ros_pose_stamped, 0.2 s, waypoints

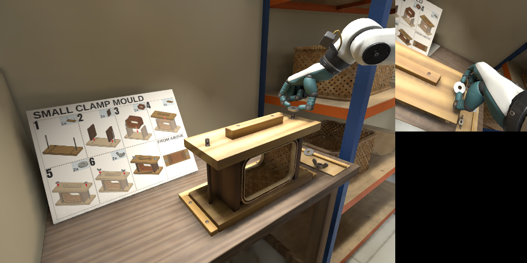R 466 -492 209, 16 20 -97, 87 -50 4, 16, tips 17 22 107, 18 62 108, 6 44 64, -10 42 57, -22 41 52. Base. Camera 415 145 379, 47 -81 -36, -87 -48 -6
pose: {position: {x: 0.4656, y: -0.4916, z: 0.2086}, orientation: {x: -0.856, y: -0.500, z: -0.121, w: 0.046}}
gripper: {position: 0.0165}
thumb: {thumb_x: 0.0165, thumb_y: 0.0217, thumb_z: 0.1069}
index: {index_x: 0.0183, index_y: 0.0619, index_z: 0.1081}
middle: {middle_x: 0.0063, middle_y: 0.0444, middle_z: 0.0642}
ring: {ring_x: -0.0102, ring_y: 0.0421, ring_z: 0.0574}
little: {little_x: -0.0217, little_y: 0.0410, little_z: 0.0520}
base: {forward: 0.0000, left: 0.0000, turn_left: 0.000}

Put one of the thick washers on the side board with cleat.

pose: {position: {x: 0.4655, y: -0.4927, z: 0.2055}, orientation: {x: -0.857, y: -0.498, z: -0.121, w: 0.065}}
gripper: {position: 0.0013}
thumb: {thumb_x: 0.0160, thumb_y: 0.0234, thumb_z: 0.1057}
index: {index_x: 0.0191, index_y: 0.0567, index_z: 0.1056}
middle: {middle_x: 0.0063, middle_y: 0.0445, middle_z: 0.0642}
ring: {ring_x: -0.0105, ring_y: 0.0415, ring_z: 0.0573}
little: {little_x: -0.0210, little_y: 0.0402, little_z: 0.0525}
base: {forward: 0.0001, left: 0.0000, turn_left: 0.000}
